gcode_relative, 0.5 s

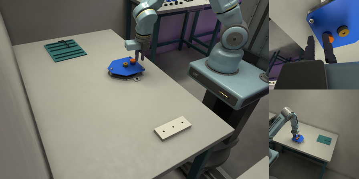R 446 -167 78, -1 -1 -100, 98 -22 -1, 17. Base. Camera 924 502 543, -44 -65 -62, -85 52 6

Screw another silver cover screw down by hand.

G91 G1 X0.9 Y13.4 Z-12.4 A0.4 B-0.3 C45.6 S16.3
